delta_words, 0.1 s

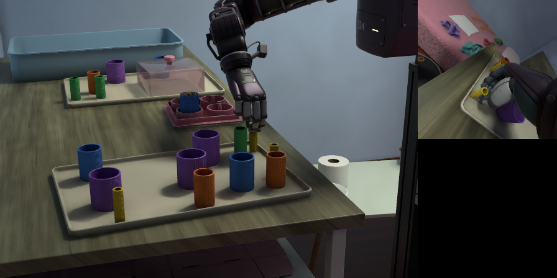R 82 415 1212, 0 100 0, 38 0 -93, 13, tips 13 22 104, 20 49 105, 5 47 105, -8 34 56, -18 33 50. Base. Camera 475, -1 34 94, 100 2 0

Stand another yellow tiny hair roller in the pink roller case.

R close 4t500500500i500496500m500495500r500500499l500500500 B500500500
